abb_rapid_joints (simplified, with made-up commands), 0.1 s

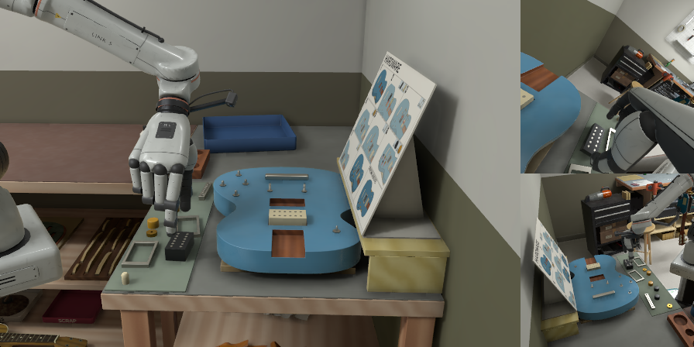R joints 25 2 119 -63 89 94, 374 -295 84, 0 0 -100, -64 -77 0, 56, tips 22 14 177, 21 120 178, 9 62 105, -14 57 94, -30 55 84. Torso joints 429. Base. Camera -5 -1145 512, 52 78 -35, 83 -56 0
MoveAbsJ [25.2,1.6,118.6,-63.0,88.5,93.6], v10, fine, tool0;
g_MoveTo 55.9;
Set_thumb [21.9,13.7,176.5];
Set_index [21.5,119.7,178.0];
Set_middle [8.9,62.2,105.2];
Set_ring [-14.4,57.4,93.5];
Set_little [-30.4,55.3,84.4];
Set_torso [429.5];
Set_base [0.0,0.0,0.0];

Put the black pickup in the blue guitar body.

MoveAbsJ [25.1,1.8,119.1,-62.7,87.8,94.4], v40, fine, tool0;
g_MoveTo 52.3;
Set_thumb [21.9,14.8,176.5];
Set_index [21.6,118.0,178.1];
Set_middle [8.9,61.7,105.5];
Set_ring [-14.4,56.9,93.9];
Set_little [-29.9,55.3,84.7];
Set_base [0.0,-0.1,0.0];
